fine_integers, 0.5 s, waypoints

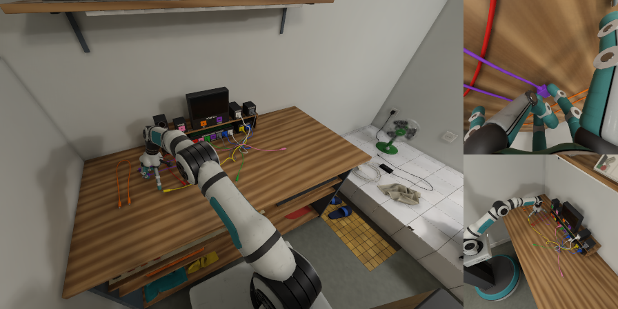R 758 289 19, 2 33 -95, 6 94 33, 30, tips 0 28 100, 112 -36 129, 15 12 150, -17 14 150, -112 -36 129. Base. Camera 20 154 734, 67 -30 -68, -41 -91 0
75760,28935,1880,1021,30847,5175,2960,0,2773,9972,11151,-3638,12938,1463,1158,14960,-1716,1380,15034,-11182,-3633,12918,0,0,0

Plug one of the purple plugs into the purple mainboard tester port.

75771,28985,4159,896,30902,5070,1486,0,2767,9896,11169,-3674,12974,141,784,14478,-478,1232,14707,-11158,-3665,12964,16,84,6
